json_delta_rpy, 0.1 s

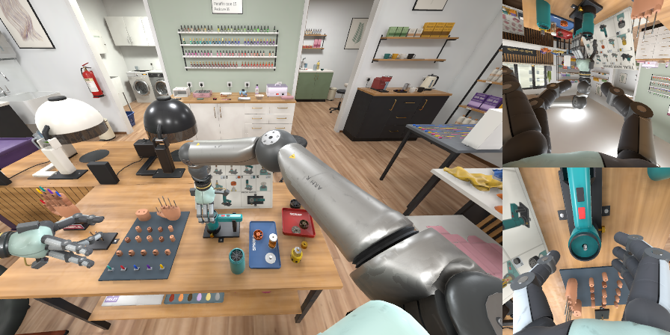R 642 -58 142, -1 -1 -100, -92 38 1, 80, tips 0 -50 145, 23 48 147, 0 48 147, -23 48 147. L 584 267 293, 17 -93 -34, 98 17 0, 44, tips 0 31 145, 23 -101 131, 0 -30 147, -23 -101 131. Base. Head -24 36. Camera 136 -31 728, 74 -32 -59, -40 -92 0

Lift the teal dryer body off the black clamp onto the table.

{"right": {"position": {"x": -0.8, "y": -0.2, "z": -9.3}}, "left": {"position": {"x": 0.0, "y": -0.3, "z": 0.1}}}
